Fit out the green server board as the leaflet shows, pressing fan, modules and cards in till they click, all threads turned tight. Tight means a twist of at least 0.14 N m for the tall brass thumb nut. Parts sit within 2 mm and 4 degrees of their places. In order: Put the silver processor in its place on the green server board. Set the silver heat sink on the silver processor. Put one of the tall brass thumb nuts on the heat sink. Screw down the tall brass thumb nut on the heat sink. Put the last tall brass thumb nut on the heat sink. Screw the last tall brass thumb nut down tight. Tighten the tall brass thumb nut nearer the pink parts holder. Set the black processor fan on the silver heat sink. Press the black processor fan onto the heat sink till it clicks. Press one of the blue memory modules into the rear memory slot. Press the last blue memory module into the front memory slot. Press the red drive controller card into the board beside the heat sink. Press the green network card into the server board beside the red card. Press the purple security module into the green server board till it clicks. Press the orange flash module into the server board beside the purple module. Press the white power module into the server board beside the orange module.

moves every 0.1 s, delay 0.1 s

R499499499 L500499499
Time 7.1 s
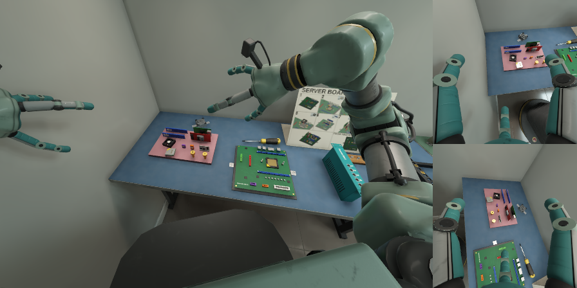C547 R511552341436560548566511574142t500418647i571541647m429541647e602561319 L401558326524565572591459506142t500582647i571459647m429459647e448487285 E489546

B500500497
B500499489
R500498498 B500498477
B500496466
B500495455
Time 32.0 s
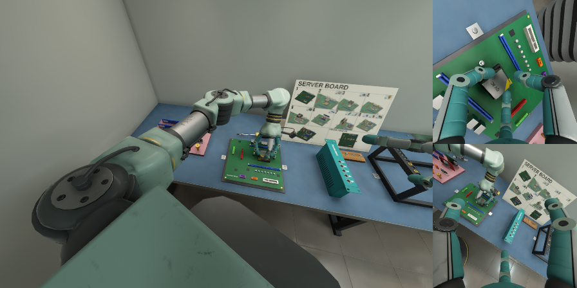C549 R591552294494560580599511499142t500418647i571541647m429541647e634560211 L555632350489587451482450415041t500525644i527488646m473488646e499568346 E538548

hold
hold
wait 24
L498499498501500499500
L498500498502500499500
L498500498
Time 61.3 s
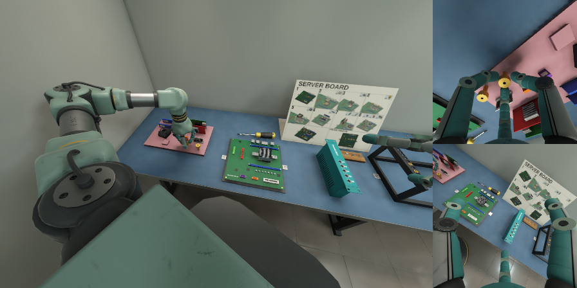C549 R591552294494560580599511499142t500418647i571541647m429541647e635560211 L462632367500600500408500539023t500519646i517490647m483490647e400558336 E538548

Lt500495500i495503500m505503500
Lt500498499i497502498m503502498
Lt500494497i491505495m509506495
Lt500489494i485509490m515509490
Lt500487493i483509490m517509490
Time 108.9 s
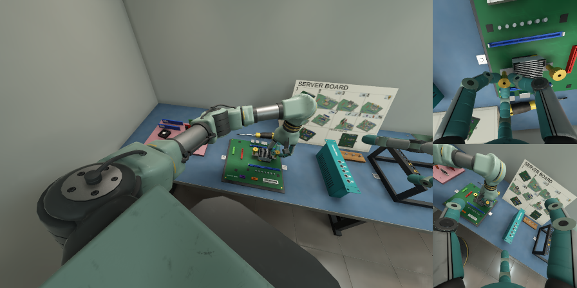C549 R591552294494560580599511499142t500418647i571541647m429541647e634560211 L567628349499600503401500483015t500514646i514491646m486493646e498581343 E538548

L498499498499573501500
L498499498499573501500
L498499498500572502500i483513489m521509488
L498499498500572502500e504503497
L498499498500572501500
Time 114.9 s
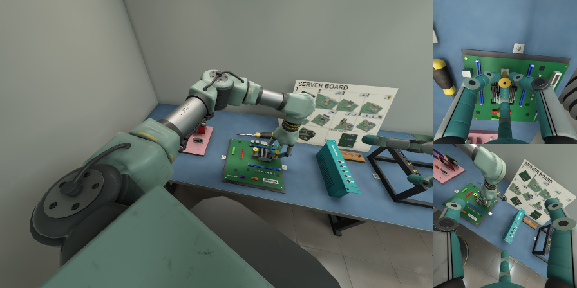C549 R591552294494560580599511499142t500418647i571541647m429541647e634560211 L567628349500600500537500407017t500516647i514492647m485492647e497554348 E538548

L499498500500567499500
L499498500500571499500m519508489
L499498500500572499500i483512489m519507489
L499498500501573499500
L499498500500573499500
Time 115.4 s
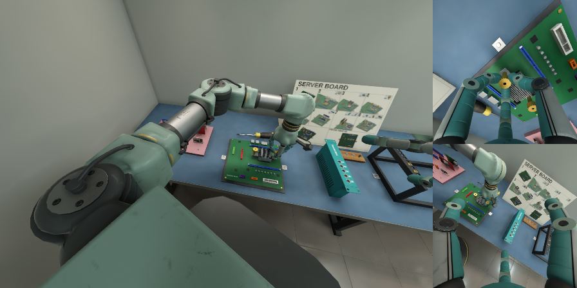C549 R591552294494560580599511499142t500418647i571541647m429541647e634560211 L567628349500600499451499413015t500515647i513491646m485494646e497560348 E538548

L499498500500573499500
L499498499500572500500t500485492i483513488m519506489
L499498499500572499500
L499498499500573499500e503518496
L499498499500573499500
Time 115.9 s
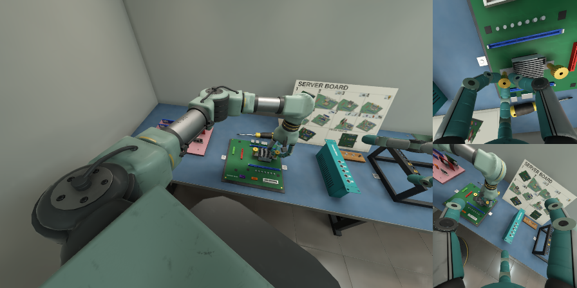C549 R591552294494560580599511499142t500418647i571541647m429541647e634560211 L567628350500600500401500488015t500515646i514492647m486493646e496567348 E538548

L499498499501573499500
L499498498501573499500
L499498498500573500500
L499498498500573500500e505517493
L499498498500572500500
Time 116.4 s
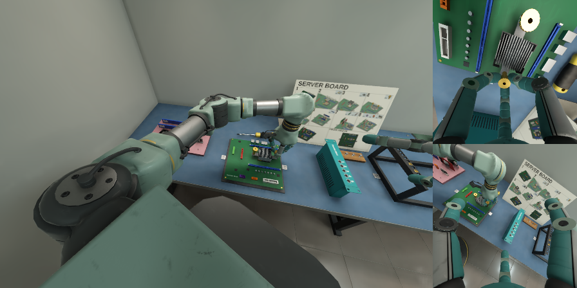C549 R591552294494560580599511499142t500418647i571541647m429541647e634560211 L567628350500600500449500586015t500515646i514492646m486492646e496573346 E538548

L499498498500572499500
L499498498500573499500
L498497499500573499500
L498498499500573499500e507517491
L498497499500573500500
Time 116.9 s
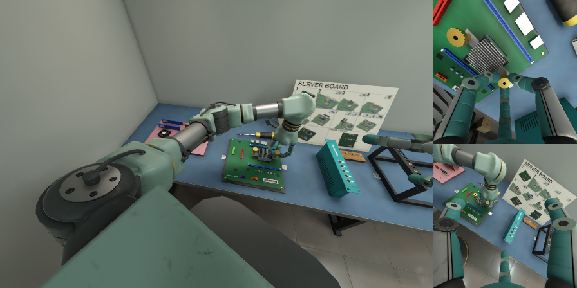C549 R591552294494560580599511499142t500418647i571541647m429541647e634560211 L567628349500600500549500587015t500515646i514492647m486492646e497579344 E538548

L498498499500573500500
L498498499500572499500
L498498499500572499500
L498497499500572499500
L498497500500573500500e509515488
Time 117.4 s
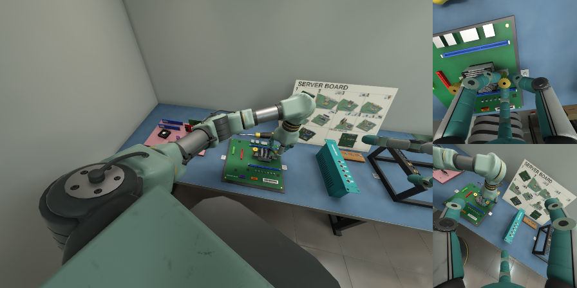C549 R591552294494560580599511499142t500418647i571541647m429541647e634560211 L567628349500600500600500502015t500515646i514492647m486492646e499586341 E538548

L498497500500561500500t500492497i490507495m510503496
L498498500500540500500t500501500i499500500m501500500
Lt500502500i501499500m499499500
Lt500502499i502499499m498499499
Lt500503499i503499499m498498499
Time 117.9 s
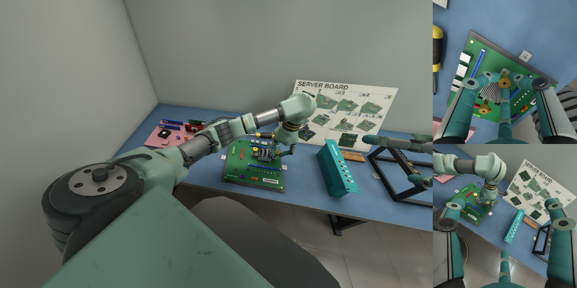C549 R591552294494560580599511499142t500418647i571541647m429541647e634560211 L567628350500600500574500433019t500517647i515491647m485492647e501590338 E538548

Lt500503500i504499500m497498500
L499498499m498498500
Lt500502500i502499500
Lm499499500
hold
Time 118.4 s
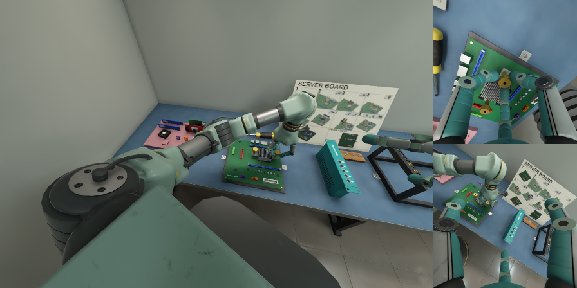C549 R591552294494560580599511499142t500418647i571541647m429541647e634560211 L567628349500600500573500432026t500521646i519490647m482489646e501590338 E538548

L498499500500488500500t500501500
L498499500500466500500
L498498500500446500500
L498498500500434500500
L498498499500430500500e497488507
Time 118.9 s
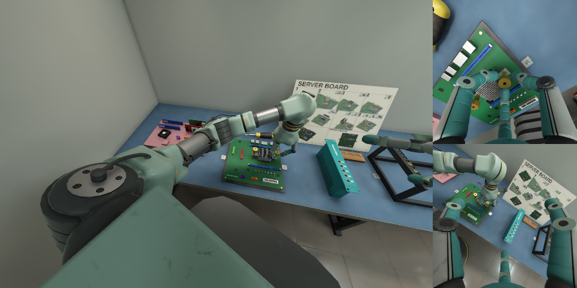C549 R591552294494560580599511499142t500418647i571541647m429541647e634560211 L567628349500600500594500466028t500522646i519489646m481489646e500588339 E538548

L498498499500429500500
L499498499500429500500
L499498500500429500500
L499498500500429500500
L498499500500429500500e499488505
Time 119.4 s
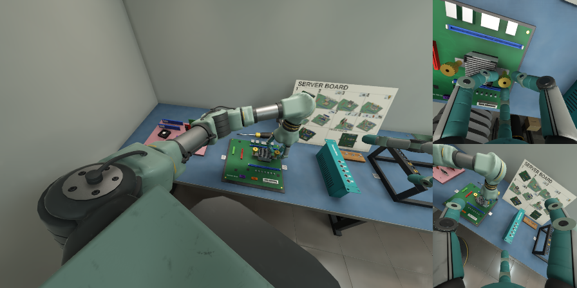C549 R591552294494560580599511499142t500418647i571541647m429541647e634560211 L567628349500600500578500562028t500522646i519489646m481489646e498582343 E538548

L498498499500428500500
L498499499500428501500
L499498500500428501500
L499498500500429501500
L499498500500429500500e501490502
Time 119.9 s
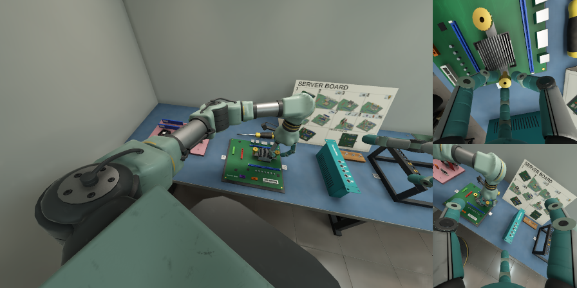C549 R591552294494560580599511499142t500418647i571541647m429541647e634560211 L567628349500600500487500599028t500522646i519489646m481489646e497576345 E538548

L499498499500429500500
L498499499500429500500
L498499500500429500500
L498498500500428500500
L499498500500428500500
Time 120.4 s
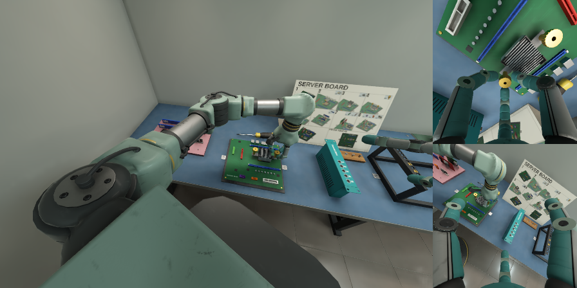C549 R591552294494560580599511499142t500418647i571541647m429541647e634560211 L567628349500600500413500550028t500522646i519489646m481489646e496571347 E538548

L499498499500428500500
L498499499500429500500
L498499500500429500500
L498499500500429500500
L499498500500429500500
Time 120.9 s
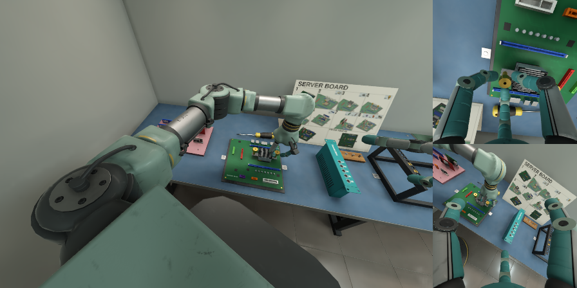C549 R591552294494560580599511499142t500418647i571541647m429541647e634560211 L567628349500600500418500443028t500522646i519489646m481489646e496564348 E538548

L499498499500429500500
L499498499500428500500
L499498499500428500500
L498499500500438500500t500496500i496502500m503502500
L498499500500454500500
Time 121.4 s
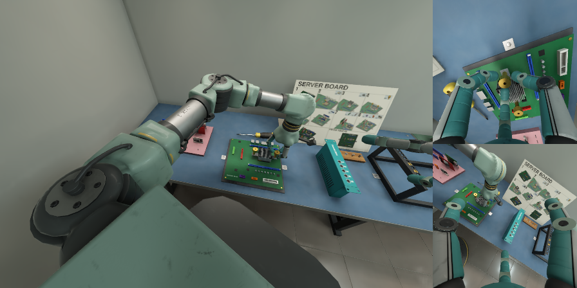C549 R591552294494560580599511499142t500418647i571541647m429541647e634560211 L567628349500600500497500400028t500522646i519489646m481489646e497556348 E538548

L498499500500472500500t500496500i496502500
Lt500496500i496502500m503502500
Lt500496500i496502500m503502500
Lt500501500i500499500m503502500
L498499500500512500500t500497499i496502498m503501499
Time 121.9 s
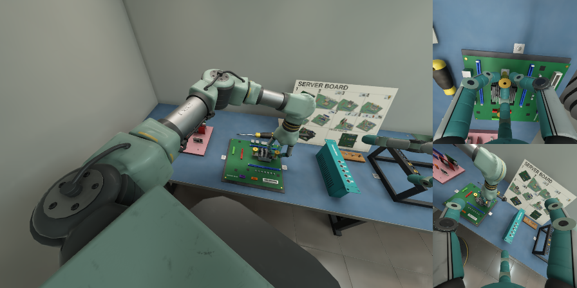C549 R591552294494560580599511499142t500418647i571541647m429541647e634560211 L567628349500600500539500408018t500517647i515492647m485491647e498553348 E538548

L498499500500535500500t500491496i489506494m510505495
L499499500500555500500t500488495i485508492m513507493
L498499500500567499500i487508493
L498499500500571499500e498523500
L498499500500572499500m513506493
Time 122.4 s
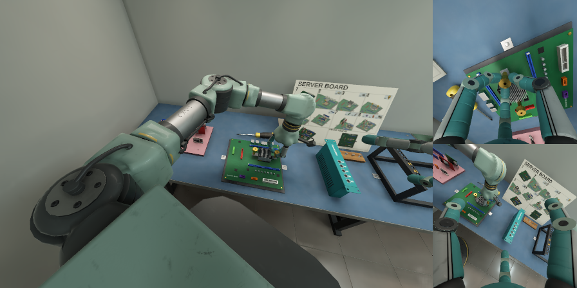C549 R591552294494560580599511499142t500418647i571541647m429541647e634560211 L567628349500600500479500402016t500516646i513492646m485492646e497557348 E538548

L498499500500573500500t500489494i486508492m515507492
L499498500500573500500t500487494i484509491m516508491
L499499500500573500500t500486492i483510489m518510489
L499498500500573500500
L499498500500572499500
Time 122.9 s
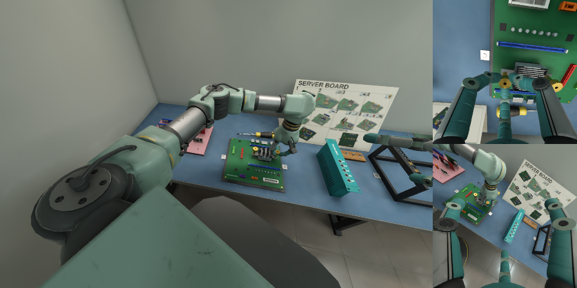C549 R591551294494560580599511499142t500418647i571541647m429541647e634560211 L567627349500600500409500459015t500516646i513493646m486492646e496564348 E538548

L499498500500572499500t500486493
L499498500500572499500
L499498500500573499500
L499498500500573499500
L499498500500573499500
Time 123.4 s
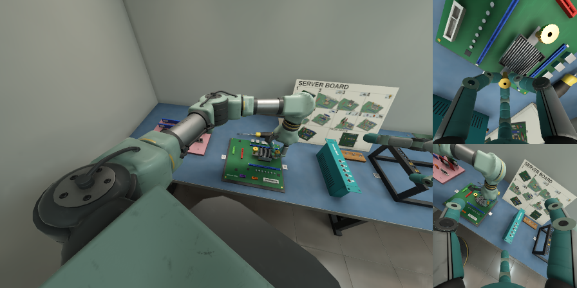C549 R591551294494560580599511499142t500418647i571541647m429541647e634560211 L567627350500600500425500566015t500516646i513493646m486492646e496570347 E538548

L499498499500573499500
L500498499501573499500e505517492
L500498499501573499500
L500498499500572500500
L499498499500572500500
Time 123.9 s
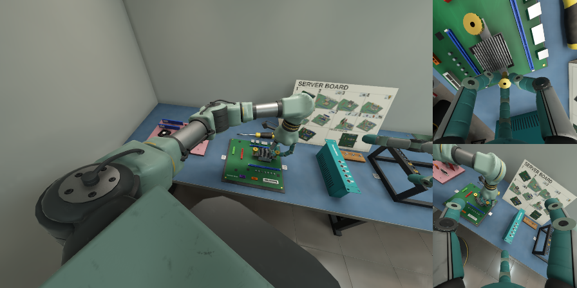C549 R591552294494560580599511499142t500418647i571541647m429541647e634560211 L567628350500600500520500598015t500515646i513493646m486492646e497577345 E538548

L499498499500572500500
L499498499500573499500e506517491
L499498498500573499500
L499498498500573499500
L499498498500573499500
